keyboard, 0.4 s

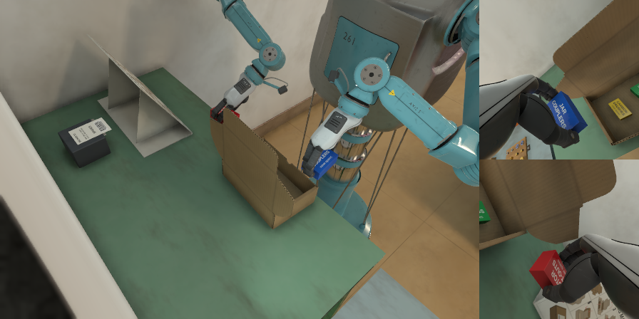R -33 694 817, -40 90 17, -64 -14 -76, 43, tips 15 16 124, 21 74 125, 4 74 125. L 202 600 549, 6 100 7, 71 -9 70, 70, tips 16 -7 125, 21 -93 126, 4 -92 125. Base. Camera 849, 1 74 67, 100 -2 0

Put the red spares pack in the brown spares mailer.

R> d70 f1 s69 k2 e3 j1 x15 L> a19 r27 s42 i2 l2 x15
